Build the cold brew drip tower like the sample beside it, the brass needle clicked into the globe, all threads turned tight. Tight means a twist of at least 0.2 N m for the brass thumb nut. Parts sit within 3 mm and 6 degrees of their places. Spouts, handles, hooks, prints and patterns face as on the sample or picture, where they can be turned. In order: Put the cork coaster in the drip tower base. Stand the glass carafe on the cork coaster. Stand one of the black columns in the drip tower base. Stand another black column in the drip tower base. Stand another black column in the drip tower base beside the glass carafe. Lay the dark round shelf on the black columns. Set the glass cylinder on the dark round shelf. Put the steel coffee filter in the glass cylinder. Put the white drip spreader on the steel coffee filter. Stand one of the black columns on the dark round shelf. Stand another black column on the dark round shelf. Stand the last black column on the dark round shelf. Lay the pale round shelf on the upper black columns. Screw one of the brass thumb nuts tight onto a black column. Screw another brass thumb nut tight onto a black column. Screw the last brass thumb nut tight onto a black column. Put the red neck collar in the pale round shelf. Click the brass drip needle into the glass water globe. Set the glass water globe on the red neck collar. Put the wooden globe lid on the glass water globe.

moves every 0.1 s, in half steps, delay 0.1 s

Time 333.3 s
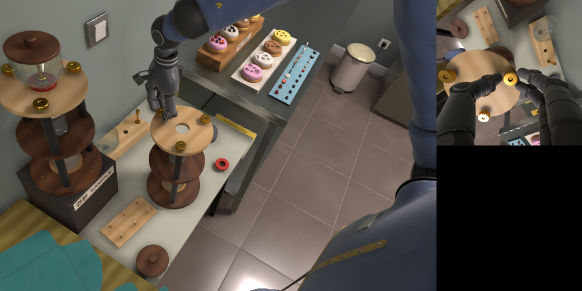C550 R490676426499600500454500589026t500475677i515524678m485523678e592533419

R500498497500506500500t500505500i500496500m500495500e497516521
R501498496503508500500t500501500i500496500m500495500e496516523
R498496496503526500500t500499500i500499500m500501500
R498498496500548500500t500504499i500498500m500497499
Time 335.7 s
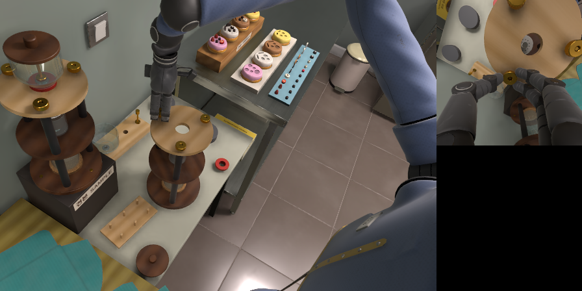C550 R490676427499600500491500400020t500477677i515521678m485519678e593568458

R501498496500594500500
R501498496500594500500
R501498496499594499500e494526513
R500498494499594499500
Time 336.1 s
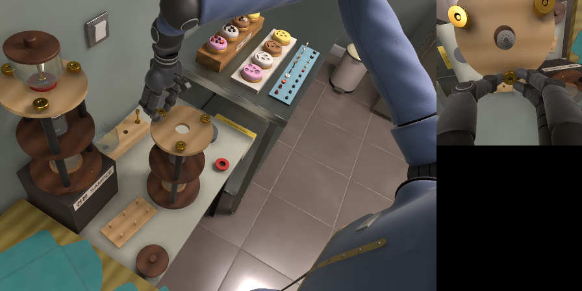C550 R490676427499600501427500432020t500477677i515521678m485519678e593574462

R501498493500590500500
R501498493500584500500e499502499
R501500496500584500500e500488492
R500498494500588500500
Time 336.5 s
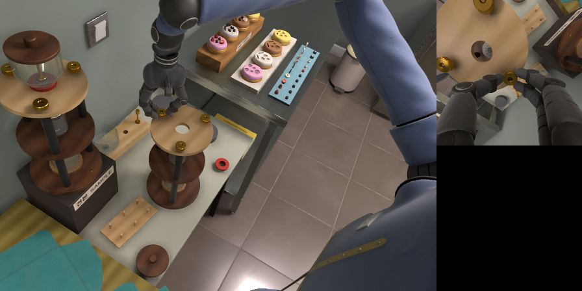C550 R491677426500600500400500502020t500478677i515521678m485519678e592575462

R500498494500586500500e496514507
R500498497500574500500e503486494
R501498496500554500500e503470484
R501498496500526500500
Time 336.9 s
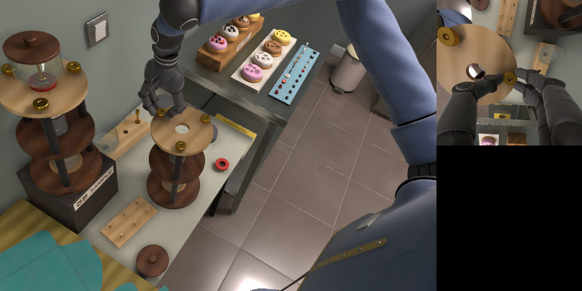C550 R490677426500600500414500551020t500478677i515521678m485520678e592575462

hold
hold
R500498497
Rt500502499m500498499
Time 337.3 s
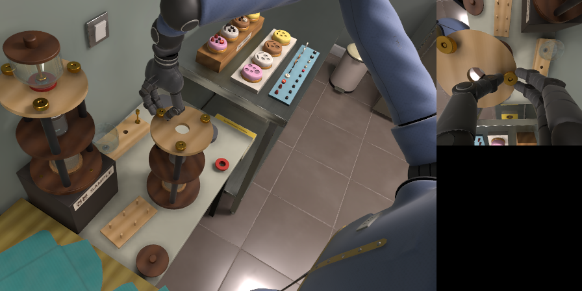C550 R491677426500600500417500556020t500478677i515521678m485520679e593573461

R500498497501498501500t500501500i500499500m500499500e498492493
R500498497501496501500t500499500i500501500m500501500e499482489
R500498497500496500500t500498500i500503500m500503500e499482489
R500498497500490500500t500497500i500504500m500504500e498486490
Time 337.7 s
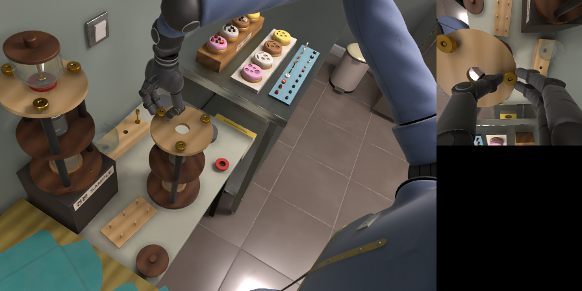C550 R490677426499600500416499555023t500476677i515522678m485522679e593569459

R501498499500470500500t500495500i500506500m500506500e500488492
R501496499500448500500i500504500
R501496499500426500500
R500498497500412500500e500478482
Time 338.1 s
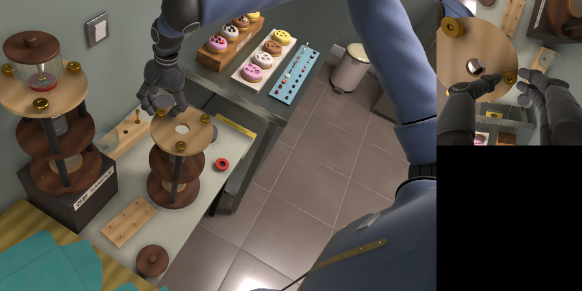C550 R490677426500600500402500519033t500472677i515527678m485527679e594565457

R501498499500412500500
R500496497501416501500
R499496499501414501500
R499496499500406500500
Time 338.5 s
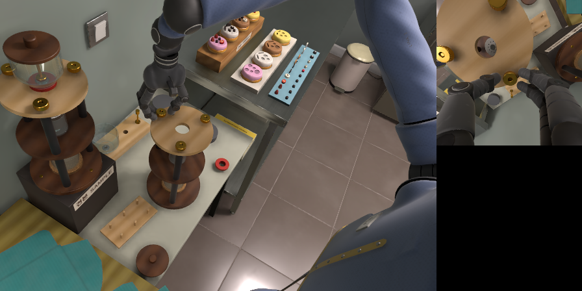C550 R490677427499600501412500453033t500472677i515527678m485527679e595560453

R499498499500402500500
R499498499501402501500
R500496497501402501500e496472472
R500498497501402499500
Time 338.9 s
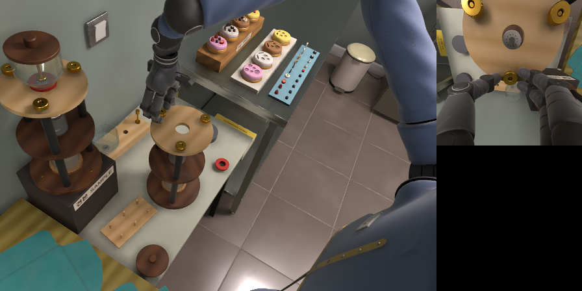C550 R490677427499600500459500409033t500472677i515527678m485527679e595556450

R498496496501400499500
R498498496500400500500e496474469
R498496496500402500500
R500496497500402500500e495474466
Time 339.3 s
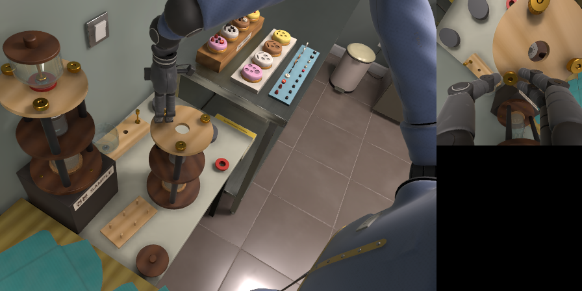C550 R490677427500600501534501406033t500471677i515527678m485527679e594549442

R498498496500402500500
R500498494501402501500e492474464
R500498494501402501500
R501498496500402500500e492476461
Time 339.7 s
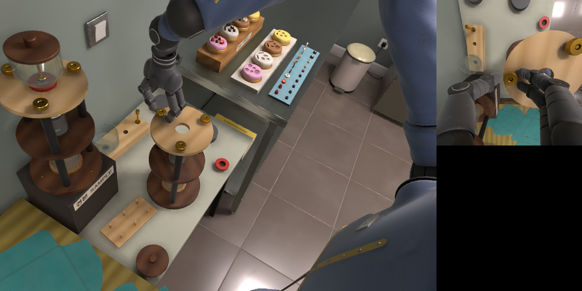C550 R489677427500600501590501456033t500471677i515527678m485527679e593542433

R500496497500400500500
R500496494500400500500
R501496496500404500500e491480459
R501498496500406500500
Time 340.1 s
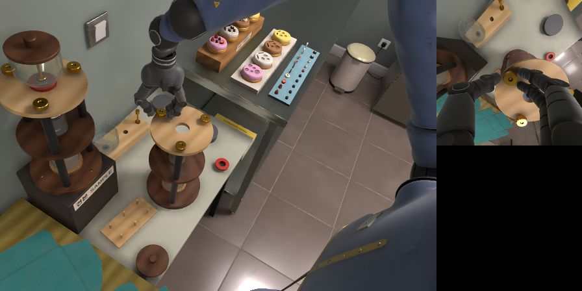C550 R489677426500600501592500539033t500471677i515527678m485527679e592534421

R501496496500406500500e493492475
R503498494500406500500e497502494
R503498497500406500500e499504504
R501498499500406500500e497504506
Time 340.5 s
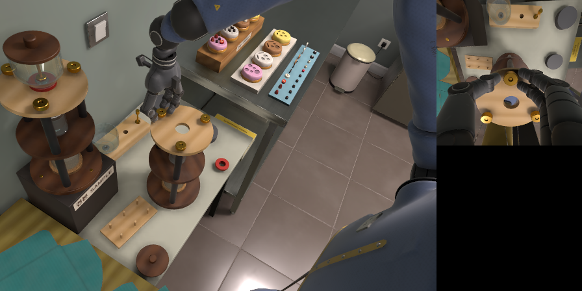C550 R490677426500600501550499586033t500471677i515527678m485527679e591533417

R503498497500406500500e496504504
R503498497500408500500e496504504
R501496496500412500500e496504504
R500496497500428500500e496506504
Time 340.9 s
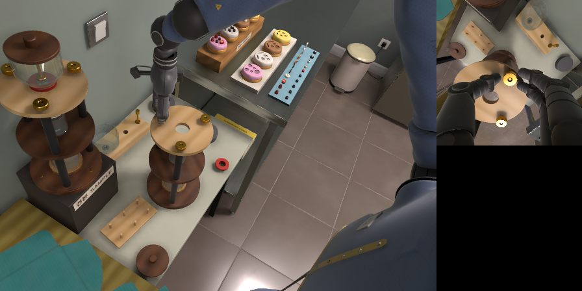C550 R490677426499600501473499596033t500471677i515527678m485527679e592532417

R501498499500450500500e496506504
R501498499500476500500
hold
hold
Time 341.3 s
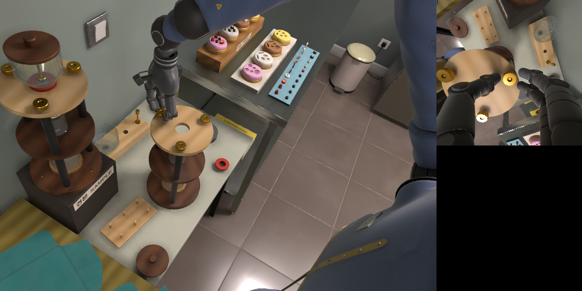C550 R490677426499600500452499588033t500471677i515527678m485527679e592532417

hold
R501498496500502500500t500504500i500497500m500496500e496510513
R501498496500504500500t500506500i500495500m500494500e498514523
R503498497500506500500t500506500i500495500m500494500e498516523
Rt500506500i500494500m500494500e497516521
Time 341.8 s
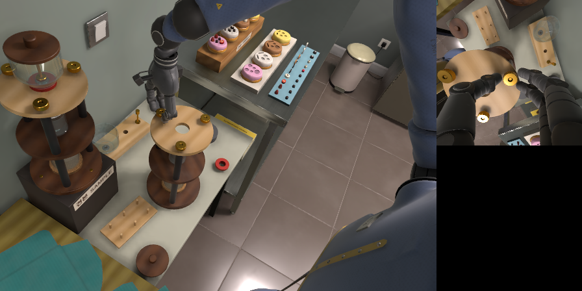C550 R490677426499600500454500589025t500476677i515524678m485523679e593534421

R500498497501504499500t500501500i500494500m500494500e496516523
R500496497501508499500t500500499i500499499m500497499e496516523
R498498496500526500500t500505498i500498499
R500498494500548500500t500506498
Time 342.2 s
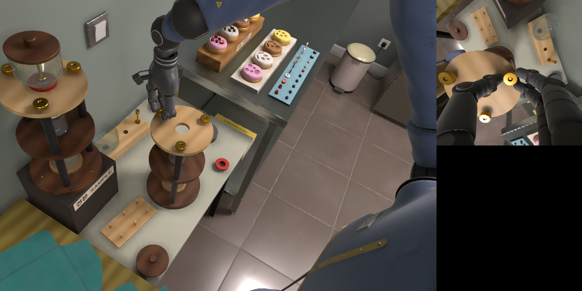C550 R490677426500600500460500592021t500477677i515521678m485520679e593536425

R500496494500572500500m500498499
R498498496500590500500m500497499
R498498496500596500500m500496499
R498498496500598500500
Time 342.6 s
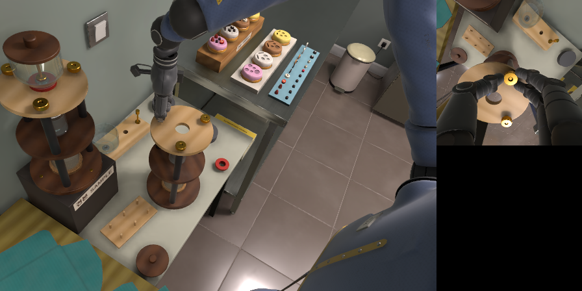C550 R490677426500600500508500600020t500479677i515521678m485521679e594540432

R500496497501598499500e495532533
R499496499501598499500
R497498497500598500500
R500498497500598500500e495534533
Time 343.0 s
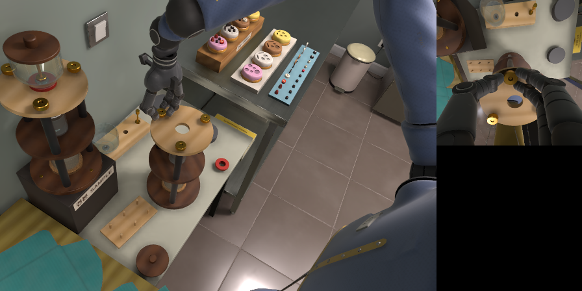C550 R490677426500600500581500559020t500479677i515521678m485520678e594549442

R500498497500600500500
R500498497500600500500
R500498500500598500500
R500496500501598499500e491532522
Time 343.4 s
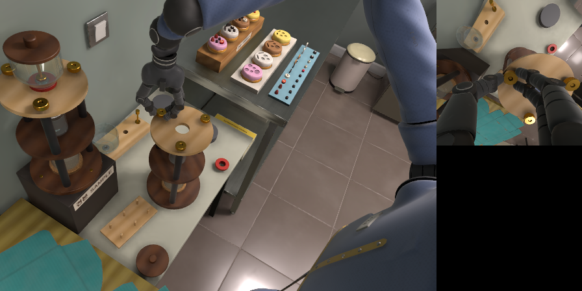C550 R489677426499600500600501496019t500478677i515521678m485519678e594555448

R501498499501598499500
R501498499500598500500
R503496497500598500500e496532523
R503496497500598500500
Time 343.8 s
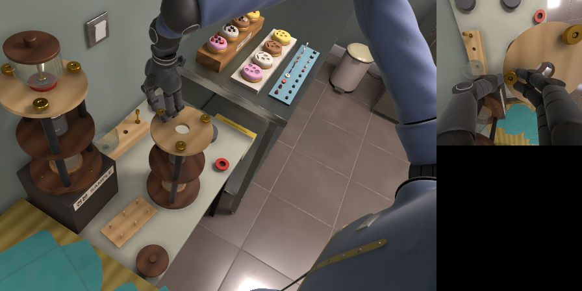C550 R489677426499600500570501428019t500478677i515521678m485519678e594562454

R503498497500598500500e492532517
R503496497500598500500
R501496496500596500500i500497499m500499499
R503496497499594499500e492528515
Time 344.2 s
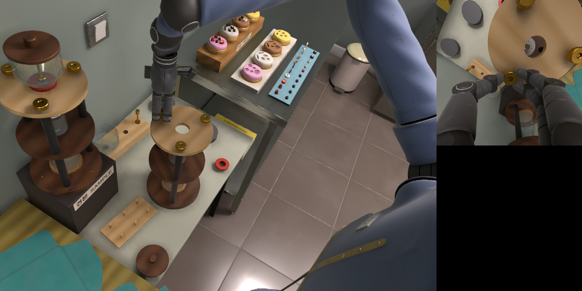C550 R490677427499600501492501400020t500478677i515521678m485519678e593570459

R503496494499594499500
R503496494500594500500
R501496496500594500500e493526510
R501498493500594500500
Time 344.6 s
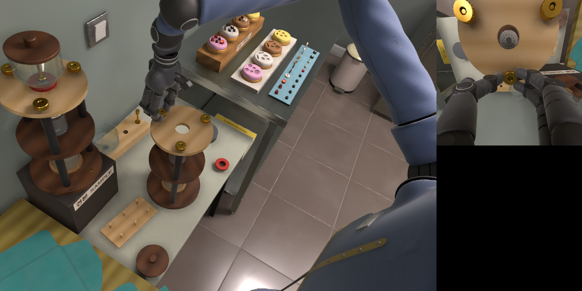C550 R490677427499600500434500425020t500478677i515521678m485520678e593574462

R501496493500590500500e493520507
R500496494500586500500e497492494
R500496494500586500500e497492494
R500496494500588500500
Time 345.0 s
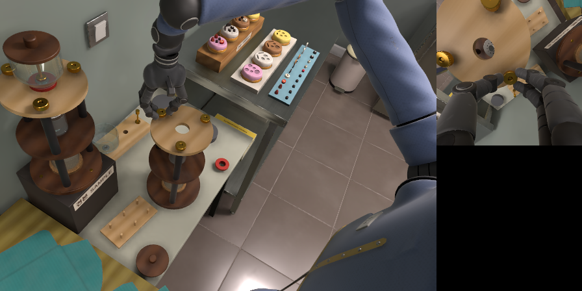C550 R491677427499600501400500494020t500478677i515521678m485519678e593575462

R500496494500586500500e496518507
R500496494500572500500e500488492
R500496494500552500500e502470483
R500496494500528500500
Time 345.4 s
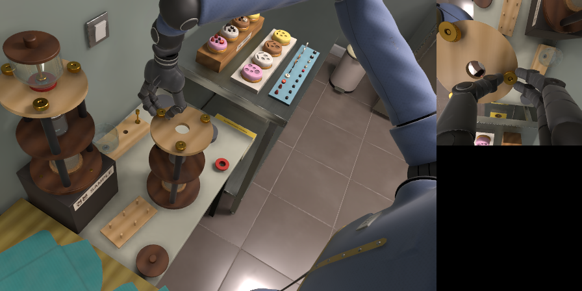C550 R491677426500600501411500546020t500478677i515521678m485519678e592575462

hold
hold
hold
R498496496500498500500t500503499i500498499m500499500e500492494
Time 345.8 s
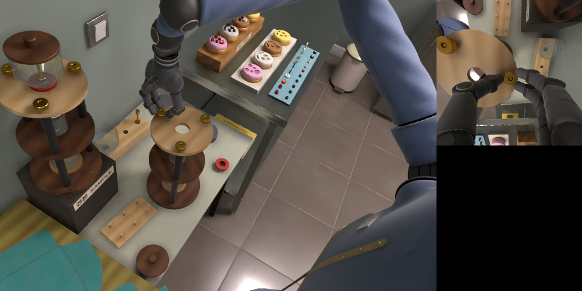C550 R491677426500600501418500557020t500478677i515521678m485520678e593573461

R498496496500496500500t500501500i500499500e501484490
R500496497501494501500t500499500i500501500m500501500e502482489
R500498497500492500500t500498500i500503500m500503500e502482489
R500498497500474500500t500497500i500504500m500504500e500486492
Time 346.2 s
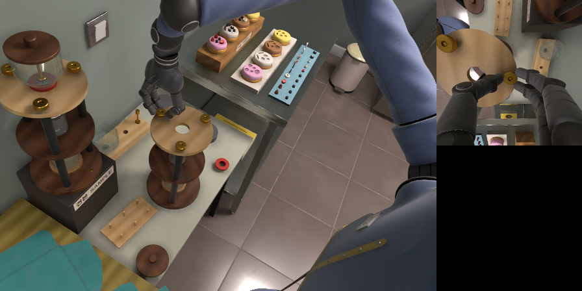C550 R491677426500600501416499554022t500477677i515522678m485521678e593568458

R500496497500452500500t500494500i500506500m500506500
R500498500500430500500i500504500e501486490
R500498500500414500500t500497499i500502500
R501496499500412500500e502476483
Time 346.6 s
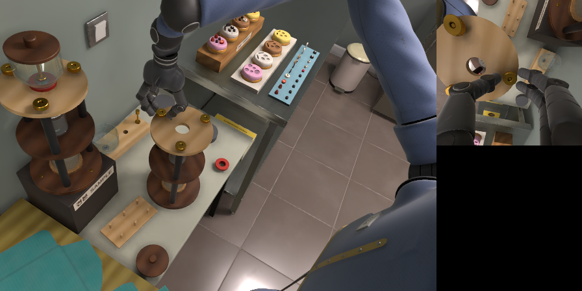C550 R490677426500600500401500514033t500471677i515527678m485526678e594564455

R500496497500416500500
R500498497501414501500e497492492
R499498499501408501500
R500498500500402500500e498480482
